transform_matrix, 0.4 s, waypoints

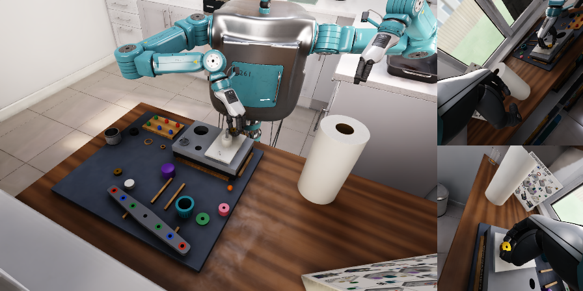R 403 -59 110, 0 0 -100, 78 63 0, 18, tips 15 30 124, 24 63 125, 6 63 125. L 330 298 280, 0 0 -100, -87 50 0, 12, tips 17 -27 106, 18 -66 108, 7 -43 74. Base. Camera 1066 -28 650, -72 -9 -68, -14 99 2
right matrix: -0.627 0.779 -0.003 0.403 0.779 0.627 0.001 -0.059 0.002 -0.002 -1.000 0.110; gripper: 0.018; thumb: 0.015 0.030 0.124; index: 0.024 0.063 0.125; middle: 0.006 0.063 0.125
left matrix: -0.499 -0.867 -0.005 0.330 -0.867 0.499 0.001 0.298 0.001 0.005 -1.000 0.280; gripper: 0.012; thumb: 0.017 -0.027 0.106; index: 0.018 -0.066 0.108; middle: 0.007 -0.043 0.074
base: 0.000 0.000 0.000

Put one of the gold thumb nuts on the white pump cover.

right matrix: -0.634 0.774 0.005 0.403 0.774 0.634 0.001 -0.059 -0.003 0.005 -1.000 0.100; gripper: 0.004; thumb: 0.016 0.040 0.121; index: 0.023 0.059 0.124; middle: 0.006 0.058 0.123
left matrix: -0.499 -0.867 -0.005 0.330 -0.867 0.499 0.001 0.297 0.001 0.005 -1.000 0.280; gripper: 0.013; thumb: 0.017 -0.027 0.107; middle: 0.007 -0.043 0.073
